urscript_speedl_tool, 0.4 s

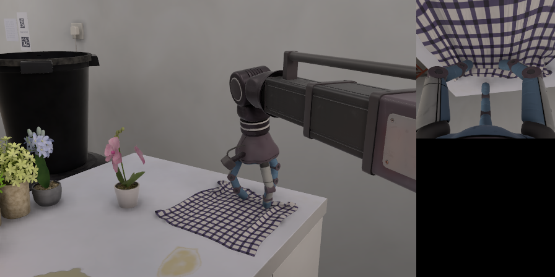R 114 369 831, 11 99 11, -26 -8 96, 54, tips 0 -35 147, 31 18 146, -30 18 147. Camera 1367, 0 28 96, 100 0 0

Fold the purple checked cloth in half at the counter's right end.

speedl(in_tool([-0.022, 0.016, 0.004, -0.02, -0.01, 0.00]), a=5)
rq_move(157)
set_thumb([0.000, 0.000, 0.000])
set_index([0.000, 0.000, 0.000])
set_middle([0.000, 0.000, 0.000])
